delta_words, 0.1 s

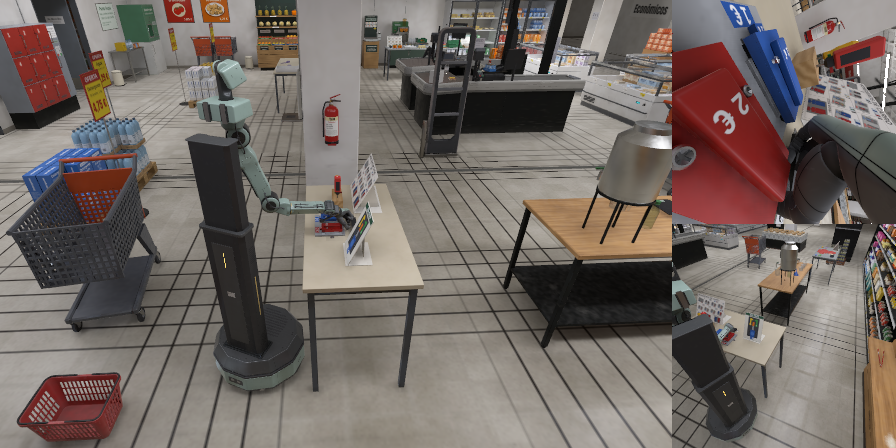R 83 1266 2041, 57 82 -7, 12 0 99, 9, tips 23 36 129, 24 77 131, 8 53 90, -13 49 79. Base. Camera 2133, 0 52 85, 100 0 0

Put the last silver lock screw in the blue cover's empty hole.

R down 2 close 1t500500500i500500500m500500499r500500499 B500500500
